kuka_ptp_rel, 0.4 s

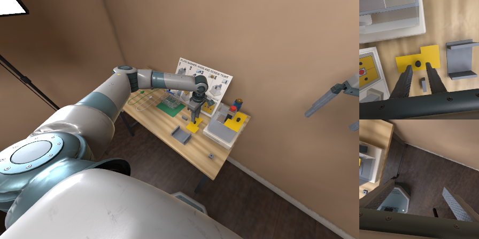R joints 83 45 -62 90 -95 113 -137, 648 -336 315, 0 0 -100, 0 -100 0, 128. L joints 75 36 -90 98 77 -83 -39, 612 184 66, 0 0 -100, -98 19 0, 36. Torso joints 733. Base. Head 28 51. Camera 124 35 673, 55 30 -78, 47 -88 0

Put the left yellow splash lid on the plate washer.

L: PTP_REL {A1 -2.65, A2 -0.89, A3 -0.75, A4 -2.47, A5 -2.24, A6 2.39, A7 -1.01}
